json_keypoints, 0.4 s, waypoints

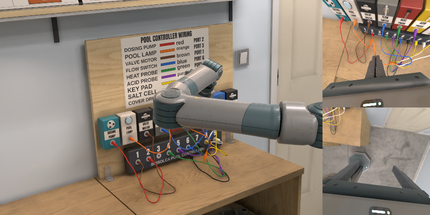R 424 -378 560, 0 0 -100, 0 -100 0, 128. L 645 297 231, 40 15 -91, 35 -94 1, 3. Base. Camera -643 1184 783, 82 -49 -29, -53 -85 -5
{"right": {"points": [424.4, -378.0, 680.0, 424.3, -303.8, 560.1, 424.1, -451.8, 559.8]}, "left": {"points": [597.9, 279.7, 340.0, 649.6, 286.3, 231.3, 641.4, 307.9, 231.1]}, "base": [0.0, 0.0, 0.000]}

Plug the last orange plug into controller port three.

{"right": {"points": [424.2, -377.7, 680.1, 424.3, -303.6, 560.2, 424.0, -451.6, 560.0]}, "left": {"points": [580.4, 341.1, 344.5, 629.3, 356.8, 235.6, 619.7, 374.3, 235.6]}, "base": [-0.1, 0.0, 0.001]}
